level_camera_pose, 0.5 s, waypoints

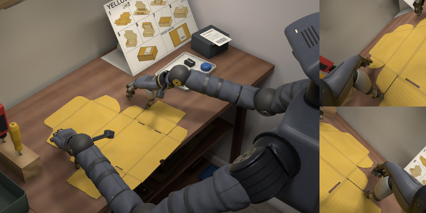R -69 1203 1458, -24 96 12, -86 -27 43, 57, tips 16 12 124, 21 84 126, 4 85 125, -12 85 122, -28 87 109. L -283 1200 1193, -14 97 22, 49 26 -83, 96, tips 13 10 123, 21 -105 125, 4 -104 126, -13 -105 122, -28 -103 103. Base. Camera 1227, 0 64 76, 100 -1 0
R483801614476596512414473543057t500500500i500500500m500500500r500500500l500500500 L429800548486597522549526417096t500500500i500500500m500500500r500500500l500500500 B500500500

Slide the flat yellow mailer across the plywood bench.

R507802616476596512414474544065t498492500 L449801554486597522551526418096t503500500i500499500l500499499
